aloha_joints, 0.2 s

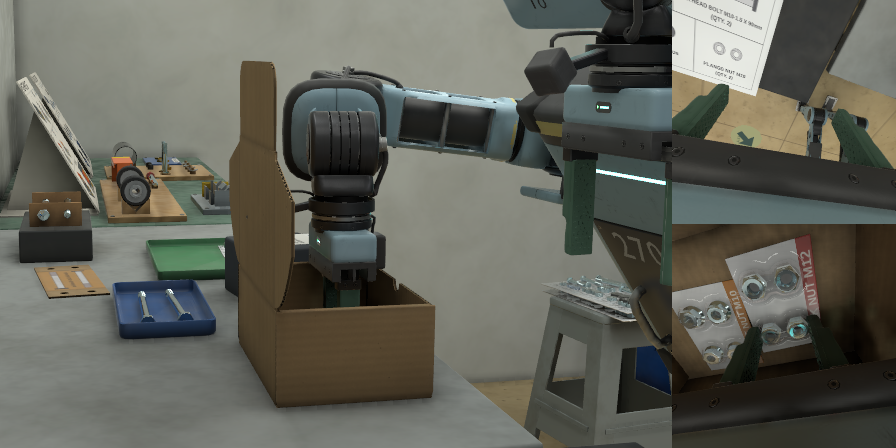R joints 133 14 -97 89 -82 85 -98, 523 -12 21, 0 1 -100, -12 -99 -1, 49. L joints 159 69 -100 109 109 -107 42, 446 375 179, 0 0 -100, 0 -100 0, 110. Torso joints 273. Base. Camera 920 1035 320, -35 -93 -15, -94 35 1
[2.784, 1.196, -1.739, 1.903, 1.910, -1.865, 0.740, 1.00, 2.323, 0.239, -1.688, 1.559, -1.436, 1.483, -1.718, 0.44, 0.273, 0.000, 0.000, 0.000]

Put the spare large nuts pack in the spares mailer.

[2.784, 1.195, -1.739, 1.902, 1.910, -1.865, 0.740, 1.00, 2.320, 0.238, -1.690, 1.558, -1.437, 1.480, -1.719, 0.57, 0.273, 0.000, 0.000, 0.000]
